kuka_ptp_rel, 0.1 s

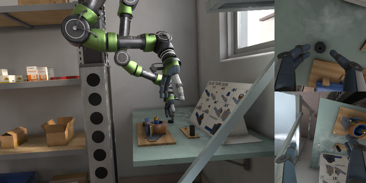R joints -10 -42 130 -40 -85 -93, 216 -269 242, 0 0 -100, -26 96 0, 126, tips 0 -75 146, 12 74 147, -12 74 147. L joints 8 -17 82 43 -71 73, 308 181 46, 0 0 -100, 14 -99 0, 51, tips 0 35 145, 12 -33 146, -12 -34 147. Torso joints 838. Base. Camera 53 -958 338, 4 99 -10, 100 -4 -6

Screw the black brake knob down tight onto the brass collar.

; hold
